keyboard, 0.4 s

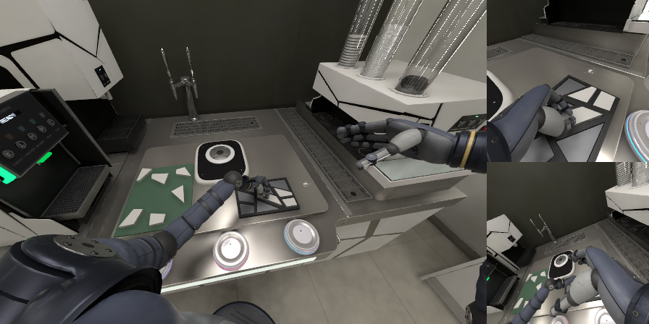R 231 212 274, -87 47 12, 15 1 99, 96, tips 15 -12 123, 21 106 124, 4 106 125, -13 107 122, -28 104 102. L 113 632 444, 50 84 -23, -42 -1 -91, 0, tips 17 -37 123, 17 -54 123, 7 -44 73, -10 -40 64, -22 -40 59. Camera 1596, 0 69 73, 100 0 0

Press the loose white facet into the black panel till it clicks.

L> a7 r13 w3 e1 j1 thumb -1 -2 -1 index 0 2 -1 middle 0 0 -2 ring 0 0 -2 little 0 0 -2
